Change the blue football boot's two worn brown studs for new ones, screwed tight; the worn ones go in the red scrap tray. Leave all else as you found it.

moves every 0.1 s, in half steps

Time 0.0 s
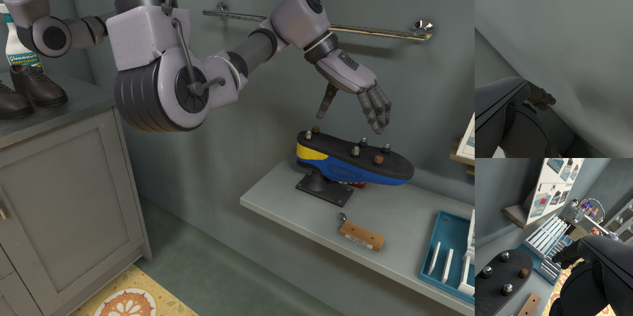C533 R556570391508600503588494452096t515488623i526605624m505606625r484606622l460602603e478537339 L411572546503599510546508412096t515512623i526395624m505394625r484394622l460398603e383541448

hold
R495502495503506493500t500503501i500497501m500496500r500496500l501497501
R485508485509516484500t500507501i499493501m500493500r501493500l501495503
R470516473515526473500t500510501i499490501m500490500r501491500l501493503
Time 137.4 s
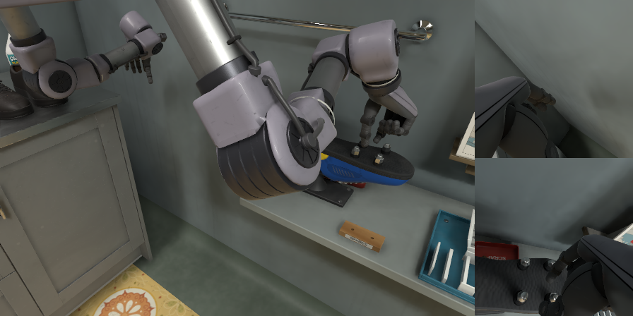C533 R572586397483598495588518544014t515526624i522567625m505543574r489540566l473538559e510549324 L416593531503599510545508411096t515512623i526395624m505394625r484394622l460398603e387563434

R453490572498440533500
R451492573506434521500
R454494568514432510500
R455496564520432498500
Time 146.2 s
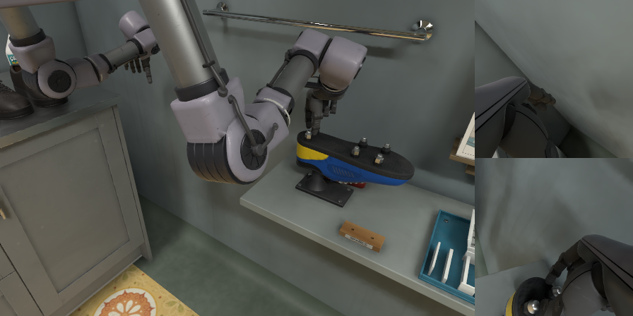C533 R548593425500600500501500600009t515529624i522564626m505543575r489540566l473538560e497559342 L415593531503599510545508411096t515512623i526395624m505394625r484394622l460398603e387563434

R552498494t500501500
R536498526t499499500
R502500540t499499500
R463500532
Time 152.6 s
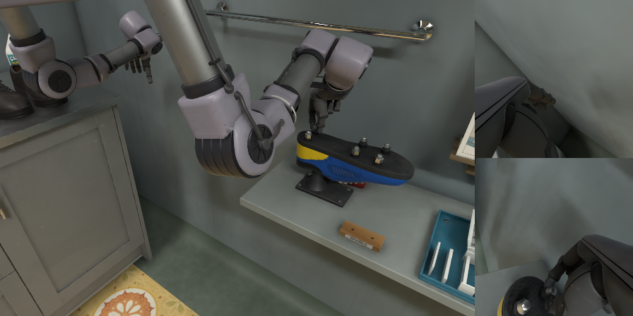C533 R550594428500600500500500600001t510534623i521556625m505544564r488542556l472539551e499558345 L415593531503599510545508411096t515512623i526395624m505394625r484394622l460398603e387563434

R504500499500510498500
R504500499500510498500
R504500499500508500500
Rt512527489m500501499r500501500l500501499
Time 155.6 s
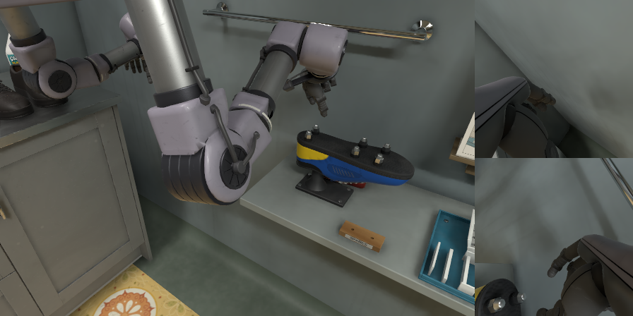C533 R549577425540589522485483597027t515517624i523576626m505543574r489540566l473538559e490558331 L415593531503599510545507411096t515512623i526395624m505394625r484394622l460398603e387563434

R479452478526512485500
R484458481518514499500
R489472488511512506500
R495486495505508505500
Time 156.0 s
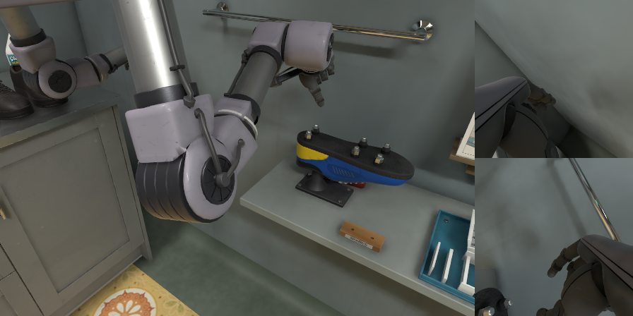C533 R546569422543586528494471596027t515517624i523576626m505543574r489540566l473538559e486556321 L415593531503599510545507411096t515512623i526395624m505394625r484394622l460398603e387563434

hold
hold
hold
hold
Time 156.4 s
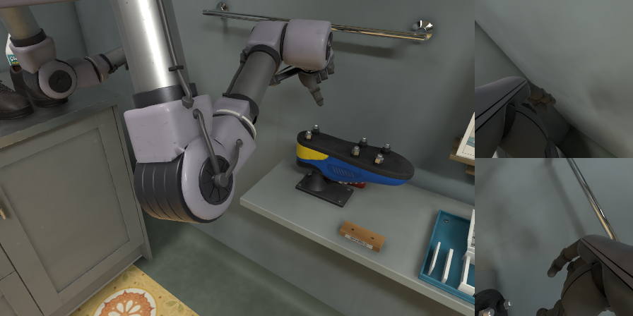C533 R545569422542586528495471596027t515517624i523576626m505543574r489540566l473538559e485556321 L415593531503599510545508411096t515512623i526395624m505394625r484394622l460398603e387563434

hold
hold
hold
hold
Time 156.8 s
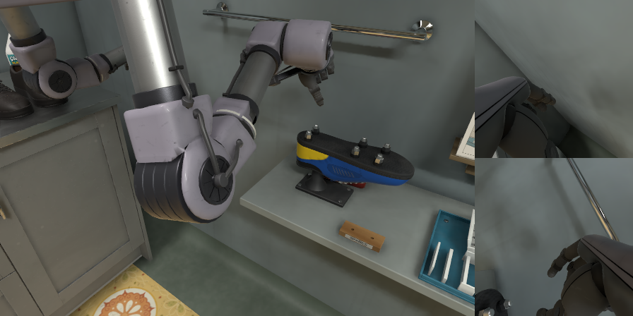C533 R545569422542586528495471596027t515517624i523576626m505543574r489540566l473538559e485556321 L415593531503599510545508411096t515512623i526395624m505394625r484394622l460398603e387563434

hold
hold
hold
hold
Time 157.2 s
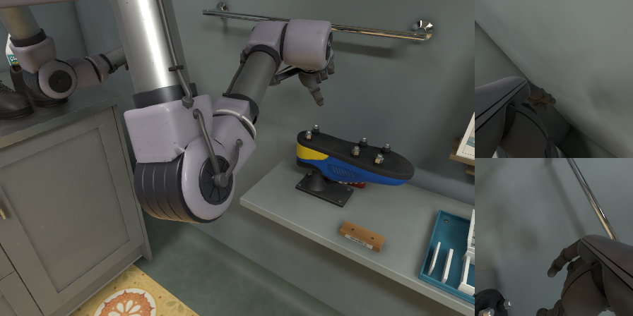C533 R545569422542586528495471596027t515517624i523576626m505543574r489540566l473538559e485556321 L415593531503599510545508411096t515512623i526395624m505394625r484394622l460398603e387563434

done
